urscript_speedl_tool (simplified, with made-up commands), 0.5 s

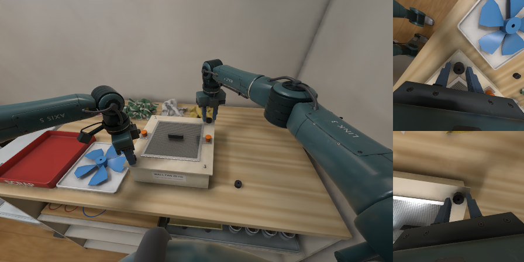R 56 400 561, 0 100 0, 97 0 26, 36. L -219 401 342, 0 100 0, -43 0 90, 36. Base. Camera 537, 0 65 76, 100 0 0

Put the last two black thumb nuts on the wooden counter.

right: speedl(in_tool([0.000, -0.001, 0.001, -0.01, 0.01, 1.53]), a=5)
right: rq_move(173)
left: speedl(in_tool([0.000, 0.001, -0.001, 0.00, 0.00, 1.54]), a=5)
left: rq_move(171)
set_base([0.000, 0.000, 0.000])
